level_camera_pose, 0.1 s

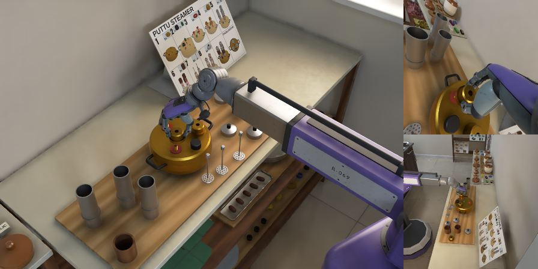R -86 979 982, 1 100 1, -99 0 11, 34, tips 14 21 121, 24 70 123, 7 70 123, -8 29 64, -17 31 56. Base. Camera 1148, -1 71 70, 100 1 0
R479745496501600501401500511034t500500500i500500500m500500500r500500500l500500500 B500500500

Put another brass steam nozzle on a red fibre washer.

R477748494500600500401500511019t501520494i498489498m500489496r500500498l501500501
